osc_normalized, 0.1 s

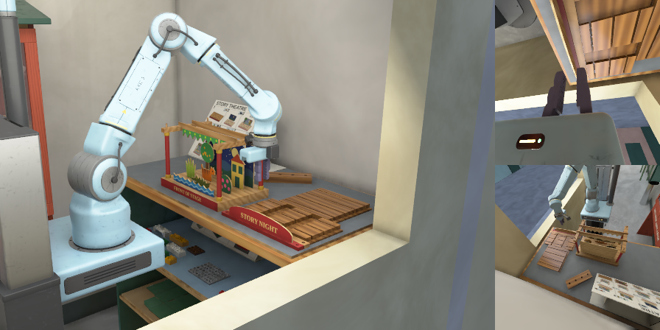R 490 -157 171, 1 -1 -100, 100 -1 1, 18. Camera -467 -1150 603, 64 71 -28, 75 -67 1

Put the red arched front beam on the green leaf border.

[-0.007, -0.019, -0.112, 0.000, 0.000, 0.000, 0.50]
